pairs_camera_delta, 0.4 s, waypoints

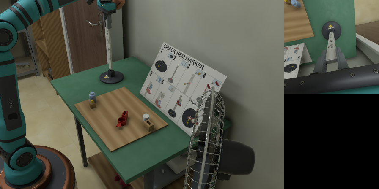R -180 -365 1396, 0 82 57, -58 -46 67, 23. Camera 1611, 0 -83 -56

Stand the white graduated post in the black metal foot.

position x=+0 y=+19 z=+14 rotation rx=+0.0 ry=+0.2 rz=+0.1 grip=-23
